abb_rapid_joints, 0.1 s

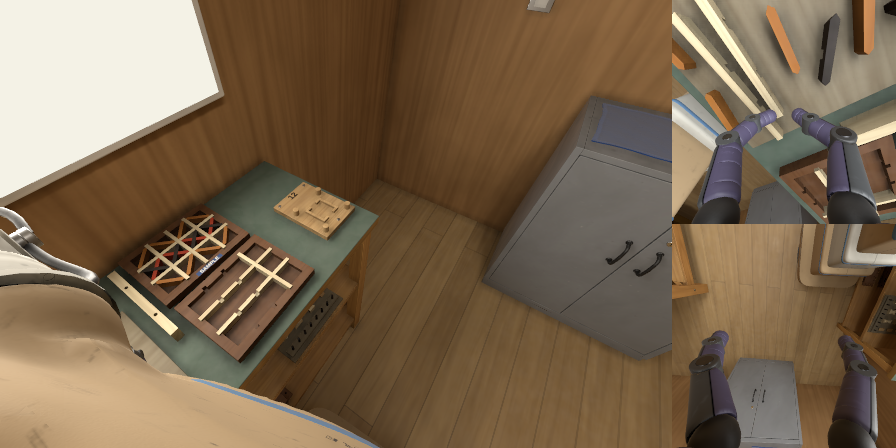R joints -15 133 18 136 -56 26 67, 263 -375 343, 0 0 -100, 0 100 0, 126, tips 0 -74 146, 0 74 147. L joints -3 92 -88 131 1 -39 -32, 16 422 56, -1 -1 -100, 52 85 -2, 17, tips 0 17 146, 0 -17 146. Torso joints 624. Base. Head 31 49. Camera 80 41 691, 56 34 -75, 52 -85 0
T_ROB_R: MoveAbsJ [-15.2,133.2,18.2,135.9,-56.4,25.8,66.9], vmax, fine, tool0;
T_ROB_R: g_MoveTo 126.1;
T_ROB_R: Set_thumb [0.0,-74.4,146.1];
T_ROB_R: Set_index [0.0,73.6,146.7];
T_ROB_L: MoveAbsJ [-2.8,91.6,-88.1,130.8,0.8,-38.5,-32.0], vmax, fine, tool0;
T_ROB_L: g_MoveTo 17.2;
T_ROB_L: Set_thumb [0.0,17.3,146.3];
T_ROB_L: Set_index [0.0,-16.5,146.5];
Set_torso [624.4];
Set_base [0.0,0.0,0.0];
Set_head [31.4,48.8];

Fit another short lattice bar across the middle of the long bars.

T_ROB_L: MoveAbsJ [-11.8,89.4,-97.0,129.4,23.9,-37.0,-37.1], vmax, fine, tool0;
T_ROB_L: Set_thumb [0.0,17.1,146.3];
T_ROB_L: Set_index [0.0,-16.6,146.4];
Set_base [0.2,0.0,0.0];
